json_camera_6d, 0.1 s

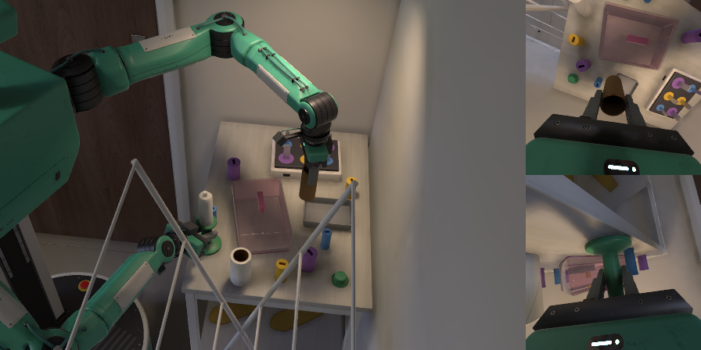R -150 154 1632, 53 -15 83, -78 -47 42, 29. L 121 -4 1532, -3 70 71, -14 -71 69, 42. Base. Camera 1334, 3 -70 -72
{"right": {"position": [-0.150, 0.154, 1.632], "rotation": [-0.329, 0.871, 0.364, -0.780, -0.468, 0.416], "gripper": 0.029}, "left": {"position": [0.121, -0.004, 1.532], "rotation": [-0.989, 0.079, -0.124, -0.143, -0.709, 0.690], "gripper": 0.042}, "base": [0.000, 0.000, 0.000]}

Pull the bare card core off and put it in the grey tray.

{"right": {"position": [-0.150, 0.154, 1.632], "rotation": [-0.329, 0.871, 0.364, -0.780, -0.468, 0.416], "gripper": 0.001}, "left": {"position": [0.155, 0.003, 1.577], "rotation": [-0.993, 0.063, -0.103, -0.117, -0.716, 0.689], "gripper": 0.039}, "base": [0.000, 0.000, 0.000]}
